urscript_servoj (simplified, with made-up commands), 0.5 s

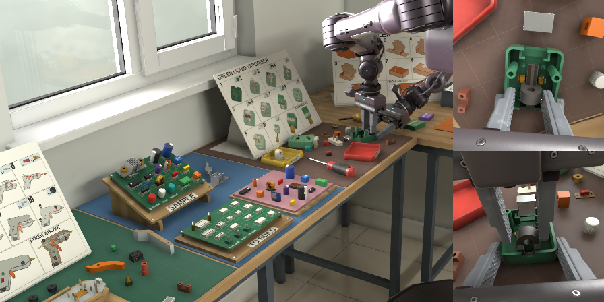R joints 61 48 -121 85 13 27 -125, 450 -84 758, 21 87 -45, 97 -23 -1, 65. L joints 73 -3 -103 65 -72 -10 55, 452 -67 778, 0 0 -100, 97 -23 0, 32. Torso joints 742. Base. Camera -827 1508 1478, 75 -56 -36, -62 -78 -6
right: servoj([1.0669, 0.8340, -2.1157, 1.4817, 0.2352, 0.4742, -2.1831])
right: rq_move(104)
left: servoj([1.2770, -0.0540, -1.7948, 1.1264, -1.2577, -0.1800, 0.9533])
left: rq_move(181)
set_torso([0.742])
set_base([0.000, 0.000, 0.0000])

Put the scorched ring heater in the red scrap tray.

right: servoj([1.0667, 0.8322, -2.1157, 1.4802, 0.2336, 0.4729, -2.1824])
right: rq_move(126)
left: servoj([1.2733, -0.0547, -1.7989, 1.1164, -1.2502, -0.1769, 0.9380])
left: rq_move(255)
set_base([0.000, 0.000, 0.0001])
